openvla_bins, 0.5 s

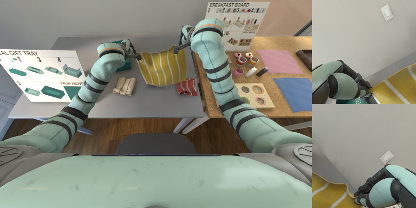R 117 -272 472, -4 5 100, -7 -100 5, 0, tips 12 35 105, 18 38 104, 3 38 105. L -110 -254 524, 25 1 97, 18 98 -6, 0, tips 11 -41 104, 19 -40 105, 3 -37 105. Base. Head 0 60. Camera 1403, 0 -43 -90

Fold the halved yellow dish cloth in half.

133 122 132 125 131 134 1 128 128 128 128 128 128 128 128 128 122 108 94 126 109 161 0 128 128 128 128 128 128 128 128 128 128 128 128 128 128
